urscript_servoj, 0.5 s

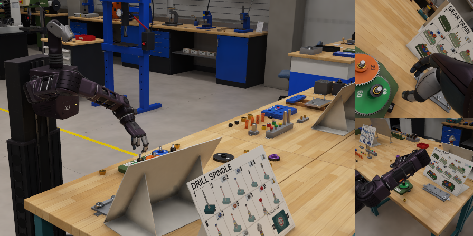R joints 111 28 -125 111 -120 67 -71, 527 -86 989, 0 0 -100, 96 -27 0, 42, tips 12 12 105, 20 67 105, 5 66 105, -8 33 56, -18 33 50. Torso joints 691. Base. Camera 1416 -1662 1671, -40 87 -29, 91 42 2
servoj([1.9422, 0.4857, -2.1851, 1.9343, -2.0994, 1.1758, -1.2431])
rq_move(123)
set_thumb([0.012, 0.012, 0.105])
set_index([0.020, 0.067, 0.105])
set_middle([0.005, 0.066, 0.105])
set_ring([-0.008, 0.033, 0.056])
set_little([-0.018, 0.033, 0.050])
set_torso([0.691])
set_base([0.000, 0.000, 0.0000])

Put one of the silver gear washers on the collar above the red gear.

servoj([1.8126, 0.7390, -2.1570, 1.7407, -2.1836, 1.0025, -1.5784])
rq_move(122)
set_ring([-0.008, 0.034, 0.056])
set_little([-0.017, 0.033, 0.050])
